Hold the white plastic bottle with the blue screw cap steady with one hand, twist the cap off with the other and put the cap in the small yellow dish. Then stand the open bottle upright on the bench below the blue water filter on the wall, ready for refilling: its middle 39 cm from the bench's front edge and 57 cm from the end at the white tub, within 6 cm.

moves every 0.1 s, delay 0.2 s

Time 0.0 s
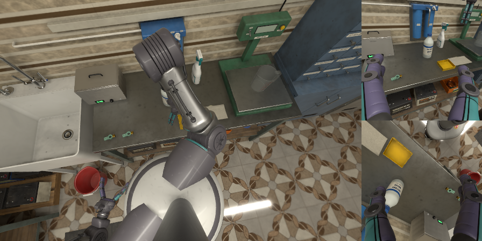C569 R500661322500600500444500417083t500450596i508549597m492549597e493563313 L441662251517516597599501483083t500550596i508451597m492451597e410606198

hold
R500501500 L500501500
R500505500e500505500 L500505500e500505500
R500509500e502510500 L500509500e500510500
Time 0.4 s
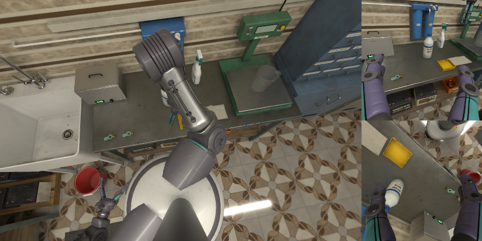C569 R500661322500600500444500417083t500450596i508549597m492549597e492564313 L441662251516516597599501483083t500550596i508451597m492451597e410606198

R501514500e502514500 L501514500e500514500
R501519500e499519500 L501518500e500519500
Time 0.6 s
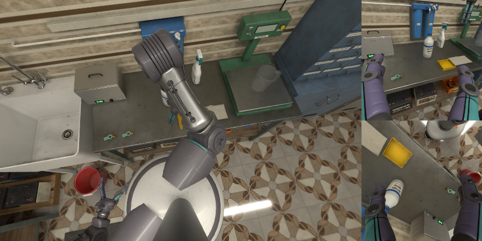C569 R500661322500600500444500417083t500450596i508549597m492549597e492564313 L441662251517516597599501483083t500550596i508451597m492451597e410606198

R500523499e495524499 L500523500e500523500
R500526499e490528499 L500526500e500526501
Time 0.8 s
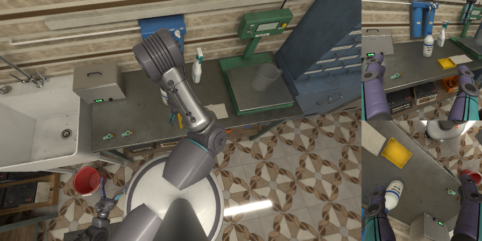C569 R500661322500600500444500417083t500450596i508549597m492549597e492564313 L441662251517516597599501483083t500550596i508451597m492451597e410606198

R500524500e493526499 L500524500e500524501
R500522500e497523500 L500522500e500522501
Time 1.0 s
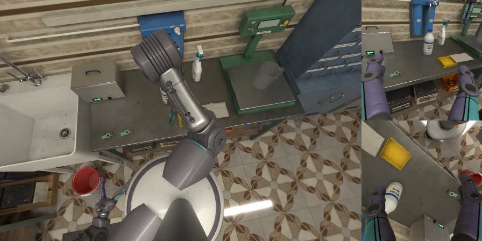C569 R500662322500600500444500417083t500450596i508549597m492549597e490565313 L441663251516516597599501483083t500550596i508451597m492451597e410607198

R501520500e501520500 L500520500e500520500
R501521500e499522500 L500521500e500521500
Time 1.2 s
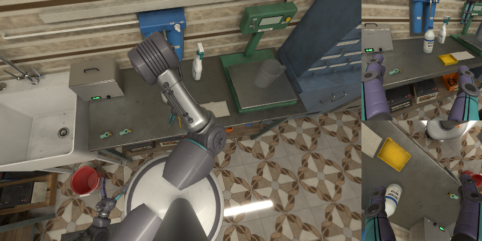C569 R500663322500600500444500417083t500450596i508549597m492549597e489566313 L441663251516516597599501483083t500550596i508451597m492451597e410608198

R500520500e500521500 L500520499e500520500
R500519500e501519500 L500519500e500519500
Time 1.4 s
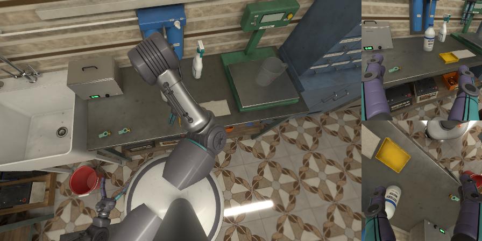C569 R500663322500600500444500417083t500450596i508549597m492549597e489566313 L441664251516516597599501483083t500550596i508451597m492451597e410608198

R500520500e500520500 L501520500e500520500
R500520500e500521500 L501520500e500521500
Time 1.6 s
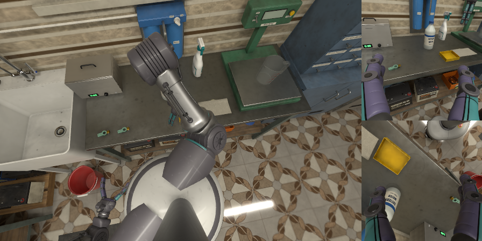C569 R500662322500600500444500417083t500450596i508549597m492549597e489566313 L441663251517516597599501483083t500550596i508451597m492451597e410608198

R500519500e501519500 L500519500e500519500
R500520499e499521500 L500520500e500520500
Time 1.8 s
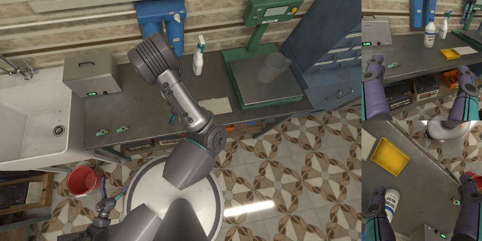C569 R500663322500600500444500417083t500450596i508549597m492549597e489566313 L441664251517516597599501483083t500550596i508451597m492451597e410608198

R501520499e499521500 L500520500e500520500
R500519500e501519500 L500519500e500519500
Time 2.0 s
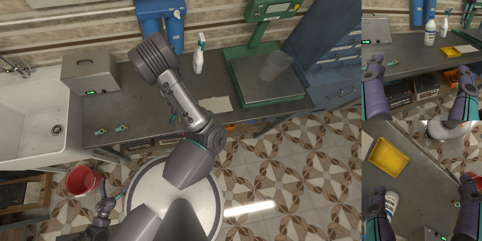C569 R500663322500600500444500417083t500450596i508549597m492549597e489566313 L441664251517516597599501483083t500550596i508451597m492451597e410608198

R500519500e501520500 L500519500e500519500
R500520500e499521500 L500520500e500520500
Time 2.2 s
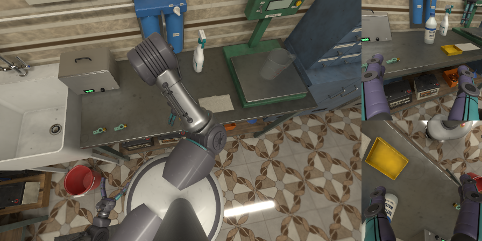C569 R500663322500600500444500417083t500450596i508549597m492549597e489566313 L441664251517516597599501483083t500550596i508451597m492451597e410608198

R500519500e501519500 L500519500e500519500
R500520500e500520500 L500519500e500520500
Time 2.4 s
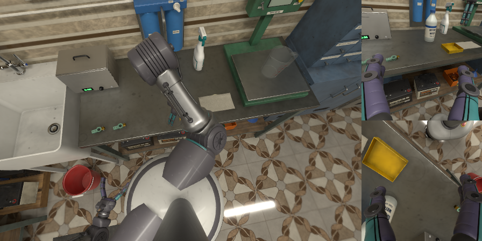C569 R500663322500600500444500417083t500450596i508549597m492549597e489566313 L441664251517516597599501483083t500550596i508451597m492451597e410608198

R501519500e501519500 L501519500e500520499
R501519500e502519500 L501519499e500520499
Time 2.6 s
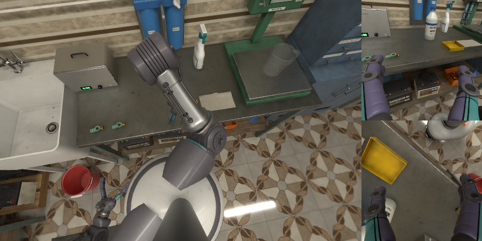C569 R500663322500600500444500417083t500450596i508549597m492549597e489566313 L441663251517516597599501483083t500550596i508451597m492451597e410608199

R500520500e501520500 L500520499e500520500
R500521500e500521500 L500521500e500521501
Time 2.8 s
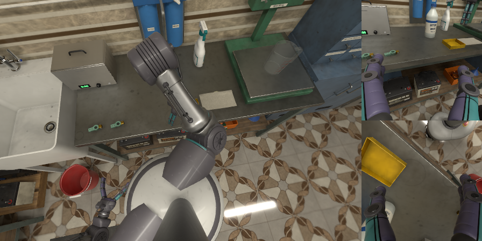C569 R500662322500600500444500417083t500450596i508549597m492549597e490566313 L441663251516516597599501483083t500550596i508451597m492451597e410608198

R500519500e503519500 L500519500e500519500
R500515500e512513501 L500515500e500515498
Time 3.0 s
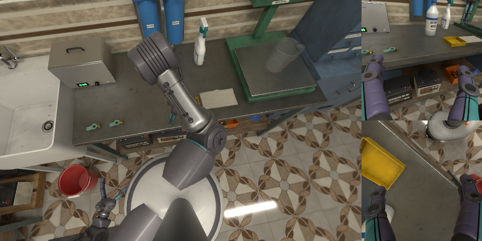C569 R500662322500600500444500417083t500450596i508549597m492549597e490566313 L441663251517516597599501483083t500550596i508451597m492451597e410607198

R500510499e510508501 L500510500e500510498
hold
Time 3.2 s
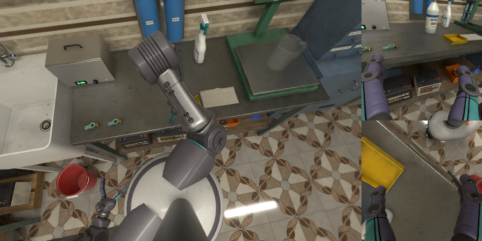C569 R500661322500600500444500417083t500450596i508549597m492549597e492564313 L441662251517516597599501483083t500550596i508451597m492451597e410606198

hold
hold
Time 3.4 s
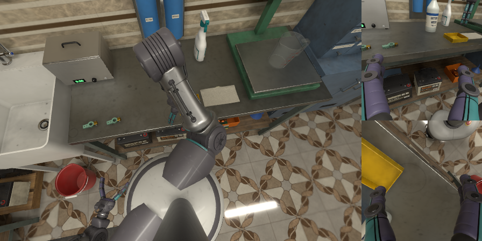C569 R500661322500600500444500417083t500450596i508549597m492549597e493563313 L441661251517516597599501483083t500550596i508451597m492451597e410606198

Rt500498499i500503499m500503499
Rt500490495i500510495m500510495
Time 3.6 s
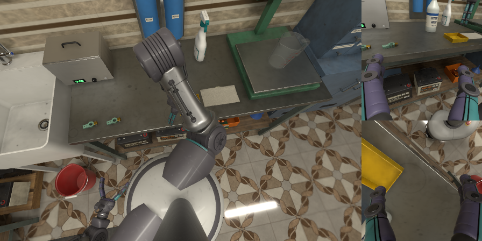C569 R500661322500600500444500417083t500450596i508549597m492549597e493563313 L441662251517516597599501483083t500550596i508451597m492451597e410606198

Rt500483489i500518489m500518489
Rt500481485i500520485m500520485
Rt500486487i500515487m500515487
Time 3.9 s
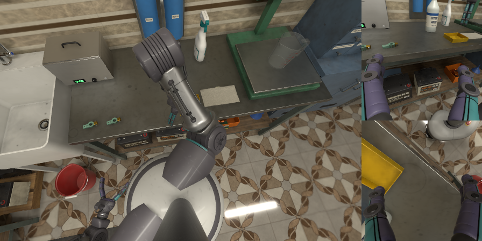C569 R500661322500600500444500417083t500444593i508555594m492555594e493563313 L441662251517516597599501483083t500550596i508451597m492451597e410606198

hold
hold
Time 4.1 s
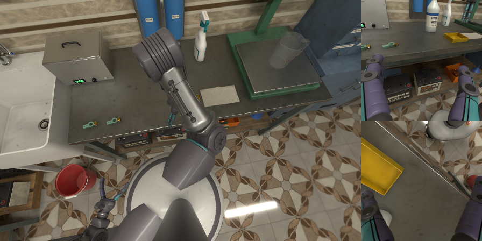C569 R500661322500600500444500417083t500432584i508568585m492568585e493563313 L441662251517516597599501483083t500550596i508451597m492451597e410606198

hold
hold
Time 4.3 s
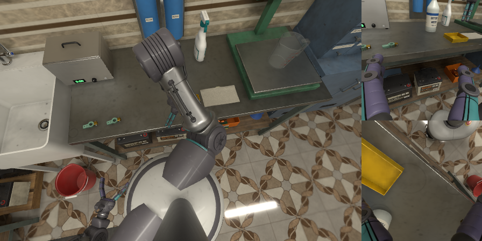C569 R500661322500600500444500417083t500428580i508573580m492573580e493563313 L441662251517516597599501483083t500550596i508451597m492451597e410606198

Lt500502499i500498499m500498499
Lt500509495i500490495m500490495
Lt500517489i500482489m500482489
Lt500520485i500480485m500480485
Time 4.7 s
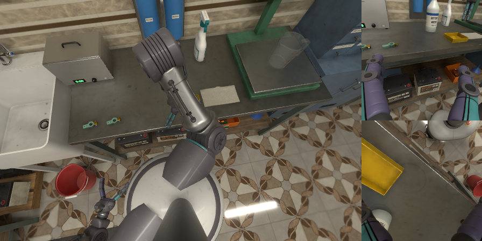C569 R500661322500600500444500417083t500428579i508573580m492573580e493563313 L441662251517516597599501483083t500551595i508450596m492450596e410606198

Lt500515487i500485487m500485487
hold
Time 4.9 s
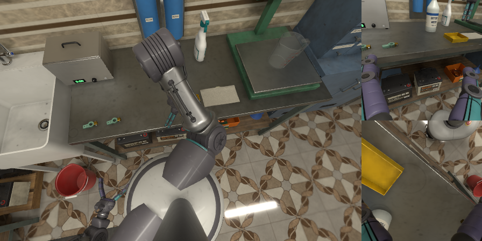C569 R500661322500600500444500417083t500428579i508573580m492573580e493564313 L441662251517516597599501483083t500562589i508438590m492438590e410606198

Li500496496m500496496
hold
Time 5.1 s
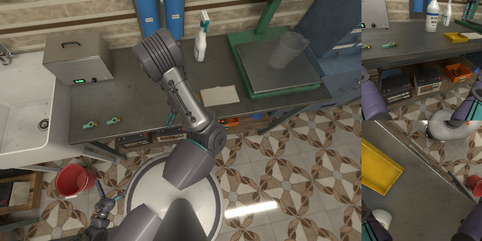C569 R500661322500600500444500417083t500428579i508573580m492573580e493564313 L441662251517516597599501483083t500571581i508429582m492429582e410606198

Ri500499501m500499501 Lt500500501
R500499503500502500500t500503503i500496504m500496504e520496510 L502500504499499494500t500496504i500504504m500504504
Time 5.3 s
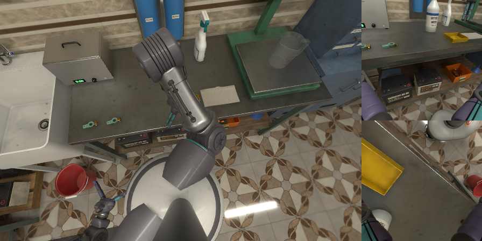C569 R500661322500600500444500417083t500428579i508573580m492573580e493564313 L441662251517516597599501483083t500573579i508427580m492427580e410606198

R499496508500505500500t500506506i500493506m500493506e548494523 L505499509496497487500t500493506i500507506m500507506
R496492516501509501500t500509508i500491507m500491507e569497529 L509498518493495476500t500492507i500510508m500510508
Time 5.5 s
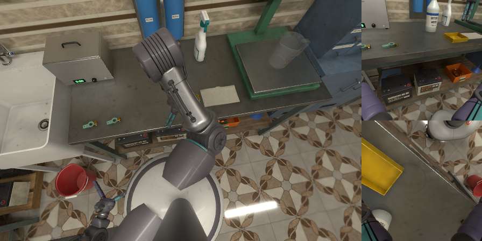C569 R500661322500600500443500418083t500428580i508571581m492571581e496563315 L441662252516516597599498484083t500571581i508428581m492428581e411606199

R494488522501513501500t500507506i500489508m500489508e563503522 L512498525491493466500t500496503i500502502m500502502
R493485527502517500500i500489508m500489508e546505512 L514498528490492460500t500504496
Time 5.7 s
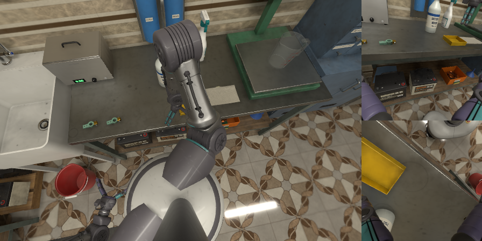C569 R499659325500600500438500422083t500434586i508566586m492566586e510562321 L443661255516518597597481488083t500566585i508434586m492434586e410606201

R492483531501520500500t500499499i500489507m500489507e531505506 L514497529489490458500t500502498i500502501m500502501
R491481535501521501500t500489489i500489506m500489506e521504504 L514497530489489457500t500498502i500503502m500503502
